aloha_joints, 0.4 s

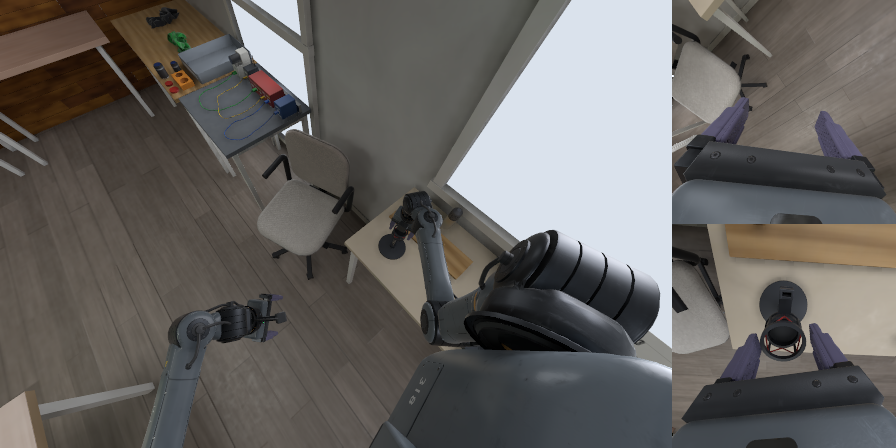R joints -5 -5 55 93 -16 -87 -131, 251 -525 176, 0 0 -100, -100 -4 0, 69. L joints 40 18 -64 82 -74 -32 164, 400 2 248, -8 -30 -95, -53 82 -22, 94. Torso joints 733. Base. Camera 199 -49 1046, 28 -35 -89, -78 -62 0
[0.692, 0.321, -1.109, 1.432, -1.300, -0.553, 2.863, 1.00, -0.081, -0.082, 0.959, 1.630, -0.284, -1.514, -2.290, 0.73, 0.733, 0.000, 0.000, 0.000]

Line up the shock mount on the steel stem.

[0.692, 0.321, -1.109, 1.433, -1.300, -0.553, 2.864, 1.00, -0.073, -0.087, 0.975, 1.630, -0.289, -1.515, -2.300, 0.49, 0.733, 0.000, 0.000, 0.000]
